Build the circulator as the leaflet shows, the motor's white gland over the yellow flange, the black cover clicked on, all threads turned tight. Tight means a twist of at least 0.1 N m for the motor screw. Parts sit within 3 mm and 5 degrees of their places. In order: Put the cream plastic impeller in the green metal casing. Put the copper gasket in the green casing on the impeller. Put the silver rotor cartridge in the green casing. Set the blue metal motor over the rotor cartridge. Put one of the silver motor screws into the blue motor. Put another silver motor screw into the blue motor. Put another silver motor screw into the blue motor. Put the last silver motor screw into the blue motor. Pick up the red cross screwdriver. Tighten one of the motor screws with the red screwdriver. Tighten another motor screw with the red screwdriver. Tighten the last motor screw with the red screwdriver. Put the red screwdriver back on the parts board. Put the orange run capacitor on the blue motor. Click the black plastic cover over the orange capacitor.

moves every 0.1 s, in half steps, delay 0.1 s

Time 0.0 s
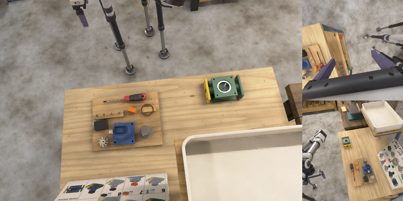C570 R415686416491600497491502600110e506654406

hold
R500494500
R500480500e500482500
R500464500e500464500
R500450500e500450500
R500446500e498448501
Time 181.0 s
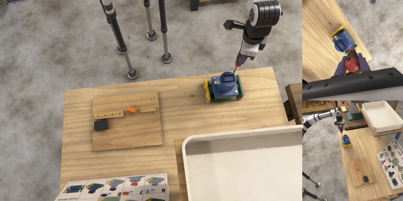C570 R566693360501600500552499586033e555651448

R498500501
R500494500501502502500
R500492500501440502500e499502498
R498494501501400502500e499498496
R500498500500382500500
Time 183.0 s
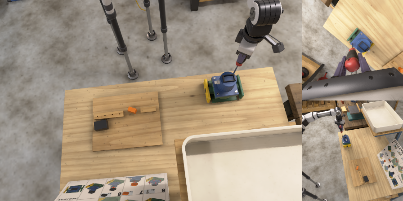C570 R565693360500600500468500405033e553641450

R500498500498376501500
R499498498498376501500
R500500500501376502500
R500502500501384502500
R500506500500424500500
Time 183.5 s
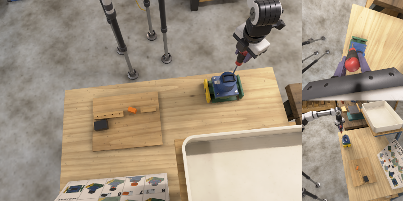C570 R565693360500600500568500427033e552637449

R500510500
R500510500500494500500
hold
hold
R500506500500550500500
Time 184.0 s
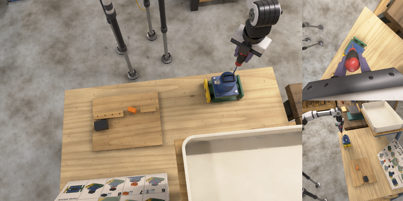C570 R565694360500600500578500437033e551637450

R500506500502600499500
R500506500502626499500
R500506500502628499500
R502506501500630500500
R502506501500630500500
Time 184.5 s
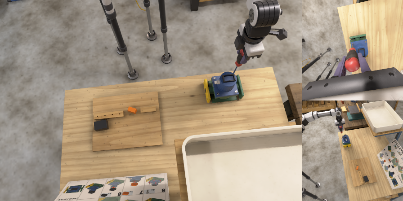C570 R565694360501600500490500400033e553641450

R502506499500630500500
R502506499500630500500
R502506499500630500500
R502506499500628500500
R499506498500628500500
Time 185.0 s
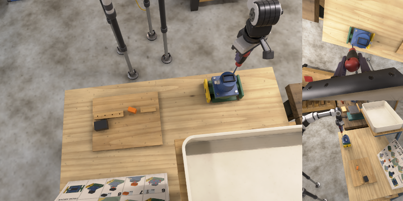C570 R566694360500600500406500466033e554645450

R499506498500630500500
R499506498500630500500
R499506498501630502500
R499506498501630502500
R499506498501630502500
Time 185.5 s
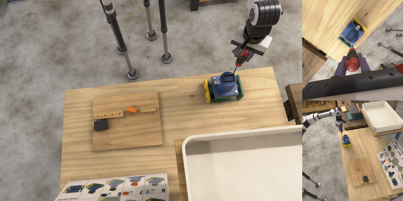C570 R566694360500600500428500569033e555648449

R499506498501630502500
R499506498501630502500
R498506499501628502500
R498506499500628500500
R498506499502630499500
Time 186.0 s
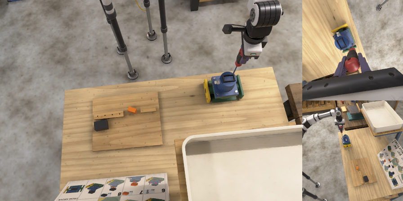C570 R566694360501600500531500595033e555651449

R498506499502620501500
R500500500501566502500
R500494500501502502500
R500494500501440502500
R498494501501400502500e499498496
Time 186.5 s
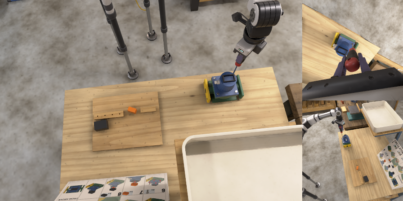C570 R566693359500600500561500579033e555651448

R501498502498380501500
R501500502498378501500
R501500502500376500500
R500498500500376500500
R499498498498376501500
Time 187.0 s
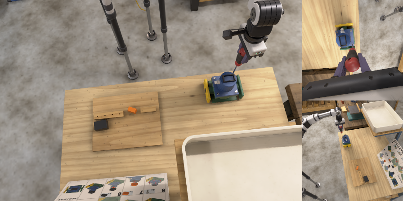C570 R566693360500600500459499591033e555649448

R500498500498376501500
R501500502500376500500
R500500500500376500500
R500500500498376501500
R500500500498376501500
